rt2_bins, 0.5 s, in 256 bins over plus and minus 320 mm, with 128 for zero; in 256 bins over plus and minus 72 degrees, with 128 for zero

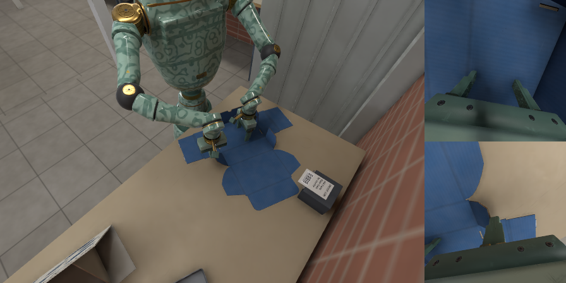R 502 -167 66, -1 -2 -100, -19 -98 2, 0. L 447 49 16, -1 -7 -100, -98 21 0, 79. Base. Camera 917 -411 836, -50 30 -81, 54 84 -2

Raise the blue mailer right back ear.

0 132 152 125 128 128 128 254 128 128 128 128 128 128 71 128 128 128
